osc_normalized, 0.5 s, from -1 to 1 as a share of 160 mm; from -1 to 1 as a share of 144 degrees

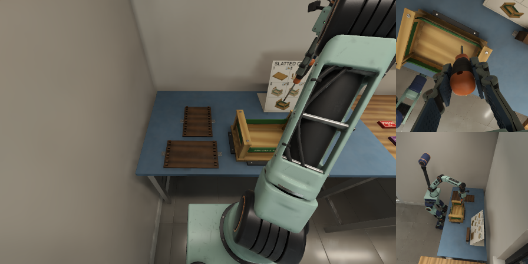R 536 -270 385, 0 1 -100, 64 -77 -1, 31. Base. Head 0 53. Camera -6 135 689, 61 0 -79, 0 -100 0

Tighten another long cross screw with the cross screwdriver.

[-0.009, -0.238, -0.003, -0.003, 0.001, 0.284, 0.69, 0.000, 0.000, 0.000, 0.000, 0.000]
